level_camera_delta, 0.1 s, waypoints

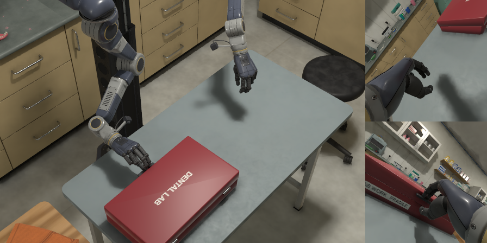R -136 1479 1116, 55 64 -54, 46 -77 -44, 27, tips 15 26 125, 23 68 125, 6 68 126, -10 40 66, -21 39 59. L 235 1410 1464, 0 100 0, -39 0 92, 28, tips 15 -25 124, 24 -68 125, 7 -68 125, -10 -41 66, -21 -39 60. Base. Camera 2353, 0 74 67, 100 0 0

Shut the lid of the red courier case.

R495480505500500501509t500493500i500506500m500505499r500500500l500500500 L499499500501499500512t500508500i500493500m500492500r500500500l500500500 B500500500
